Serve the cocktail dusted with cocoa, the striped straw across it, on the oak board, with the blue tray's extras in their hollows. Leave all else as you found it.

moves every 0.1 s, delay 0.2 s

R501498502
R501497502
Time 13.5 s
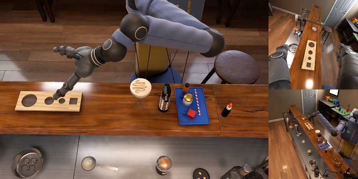C557 R428684390418557509495478597152t500408677i515590678m485590678e578692438

R501493502e498496498
R501488502e498490498
R501483502e498485499
R501479502e497483499
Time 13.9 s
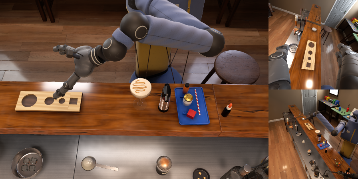C557 R428682390418557509495478597152t500408677i515590678m485590678e578691438

R500475502e496480498
R500475502e497479498
R501477502e498480498
R501477502e498480499
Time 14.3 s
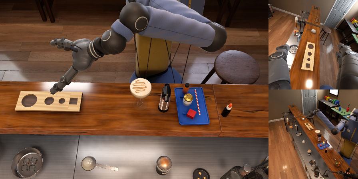C557 R428673390418557509495478597152t500408677i515590678m485590678e578683438

R501480502e498482499
R501482502e498484498
R501479502e498482498
R501478502e498481498
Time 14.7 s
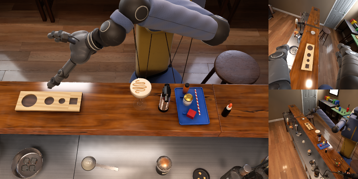C557 R428665390418557509495478597152t500408677i515590678m485590678e578674438

R501478502e498480498
R500477502e498479498
R500476502e498478498
R501475502e497478498
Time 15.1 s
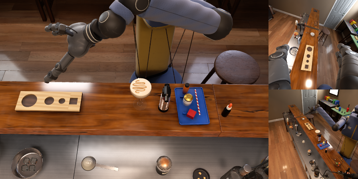C557 R428656390418557509495478597152t500408677i515590678m485590678e578665438

R501475502e498478498
R501476503e498479498
R501476503e498479498
R501476502e498479498
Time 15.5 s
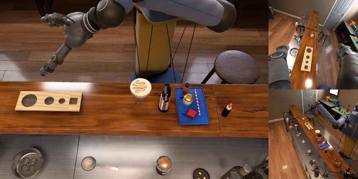C557 R428646390418557509495478597152t500408677i515590678m485590678e578655438

R501476502e498478498
R501476502e498478499
R501478502e498480498
R501480502e498482498
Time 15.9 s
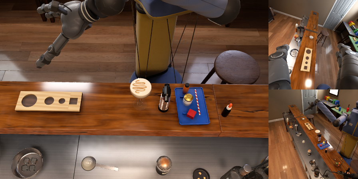C557 R428636390418557509495478597152t500408677i515590678m485590678e578646438

R500482502e498483498
R501486502e499487498
R501491503
hold
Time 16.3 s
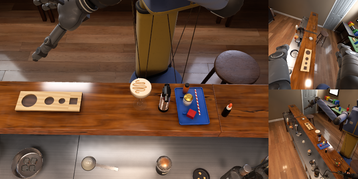C557 R428628390418557509495478597152t500408677i515590678m485590678e578637438

hold
hold
hold
hold
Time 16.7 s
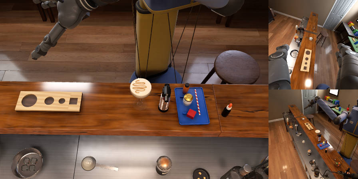C557 R428627390418557509495478597152t500408677i515590678m485590678e578635438

B499499501
B496497504
B492494508
B488491512
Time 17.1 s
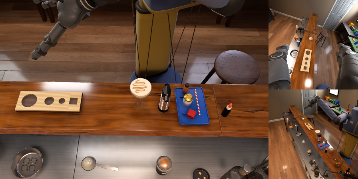C557 R428627390418557509495478597152t500408677i515590678m485590678e578635438

B484488515
B481485518
B478482522
B474479525
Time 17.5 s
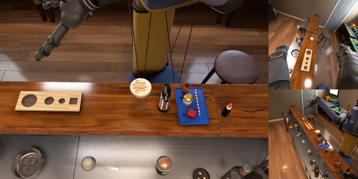C557 R429627389418557506491478597152t500408677i515590678m485590678e578635442

B471477528
B468474531
B465472534
B462469537
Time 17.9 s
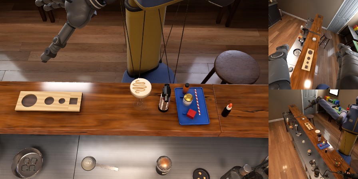C557 R433627387418557499484478596152t500408677i515590678m485590678e577635451

B460467540
B457465543
B455463545
B453460547
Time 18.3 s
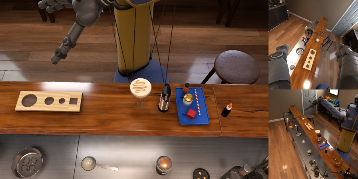C557 R438627385418557489473478594152t500408677i515590678m485590678e574635464

R500498502 B451459549
B448457551
B447456552
B446455553
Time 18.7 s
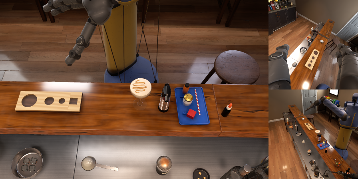C557 R445627383421557478459478589152t500408677i515590678m485590678e568635481

B445454554
B444453556
B443452557
B443451557
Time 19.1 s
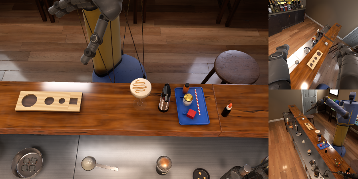C557 R453627382425557465446478581152t500408677i515590678m485590678e558635499

B443451558
B443451558
B442451557
B442452557
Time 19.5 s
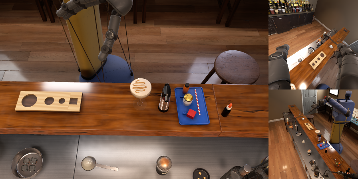C557 R462627383433557453432478570152t500408677i515590678m485590678e545635515

B443452557
B445453556
B445454555
B446455553
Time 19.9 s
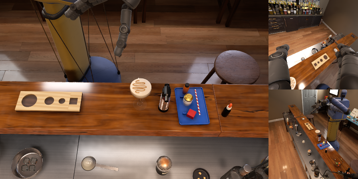C557 R470627385442557442421478557152t500408677i515590678m485590678e529635530

B448456551
B450458550
B451460549
B453461547
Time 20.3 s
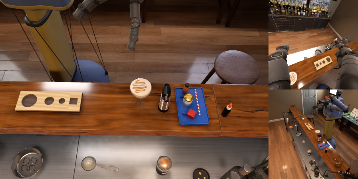C557 R477627388452557433413478544152t500408677i515590678m485590678e512635541

B456463544
B458465541
B460467539
B463470537
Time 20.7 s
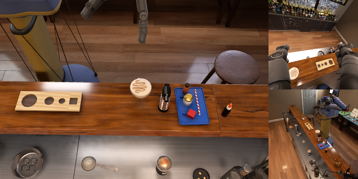C557 R483627392461557427408478532152t500408677i515590678m485590678e496635548

B466472533
B469475530
B472478528
B475480524
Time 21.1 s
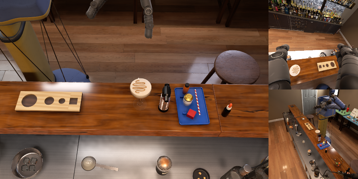C557 R487627395469557424405478522152t500408677i515590678m485590678e483635552

B479483521
B482486518
B485488514
B489491510
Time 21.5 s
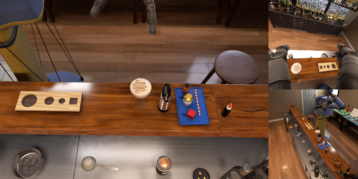C557 R490627397475557422404478515152t500408677i515590678m485590678e474635554

B493495507
B497498503
hold
hold
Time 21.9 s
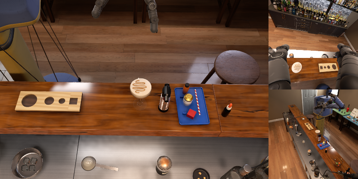C557 R490627398477557421403478512152t500408677i515590678m485590678e469635555

hold
hold
hold
hold
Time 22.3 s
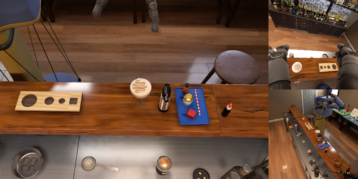C557 R491627398477557421403478512152t500408677i515590678m485590678e469635555

hold
hold
R499504496501497499500t500506500i500494500m500494500
R499512489502492499500t500512500i500488500m500488500
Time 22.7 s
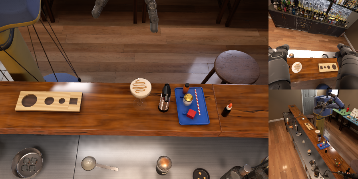C557 R490627398477557421403478512152t500408677i515590678m485590678e469635555

R498522479504487498500t500511500i500489500m500489500
R499530472506483497500t500510499i500490499m500490499
R500538464508479497500t500507499i500490499m500490499
R501543460509476497500t500506500i500489500m500489500
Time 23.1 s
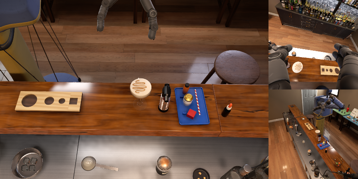C557 R491635391489561421402480497136t500420677i515578679m485578679e470636553

R501546457509475498500t500506500i500488500m500488500
R502546456509476499500t500507500i500488500m500488500
R503546456508477499500t500508500i500495500m500495500e510483438
R504546457507478499500t500508500i500495500m500495500
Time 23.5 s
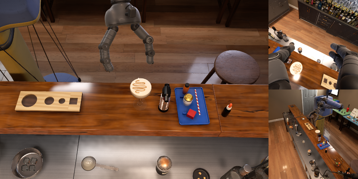C557 R493655374517571431409485462114t500428677i515565678m485565678e474633538

R505546458506479500500t500508500
R506547458505480500500t500499500e503492429
R507548459504481500500t500505501i500492500m500492500e496481430
R508549462504481500500t500503500i500499500m500499500e490475429
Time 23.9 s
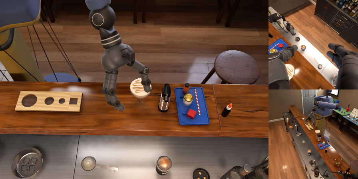C557 R496676355535577447425489435098t500438677i515558678m485558678e478627511

R510550466503480499500t500507500i500496500m500496500e488483427
R512553470502480499500t500502499i500503500m500503500e490502427
R515556475502481499500e492518430
R517559480502481499500t500499500e487513432
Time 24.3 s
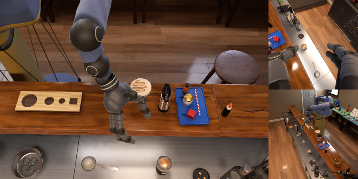C557 R501699339548579463447493416091t500442677i515555678m485555678e474618482

R518559487501481498500e486516437
R519558494501481497500e489530443
R520559500501481497500e491542448
R521559503502482497500e486536448
